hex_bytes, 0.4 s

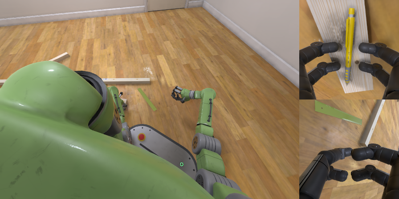R 184 679 424, -68 63 38, -42 -76 50, 0, tips 0 0 146, 18 11 108, -18 11 108, -18 -11 108. L -266 833 387, 0 100 0, 93 0 -37, 29, tips 18 21 131, 18 -23 130, -18 -22 130, -18 25 130. Camera 874, 0 87 49, 100 0 0

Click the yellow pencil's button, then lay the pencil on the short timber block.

800800800800800800FFF8008008008008008008008008008008008007F980868B800800800C6680080D8098007FD8038007E67FF8007F0803
